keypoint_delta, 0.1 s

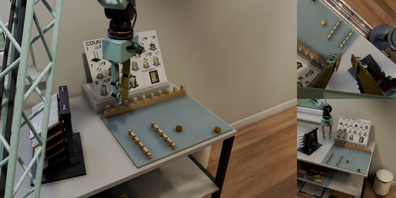R -94 558 927, -2 100 -1, -49 -2 -87, 42. Base. Camera 809, 1 53 85, 100 -2 0

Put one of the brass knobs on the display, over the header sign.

R536520513494500506513502497
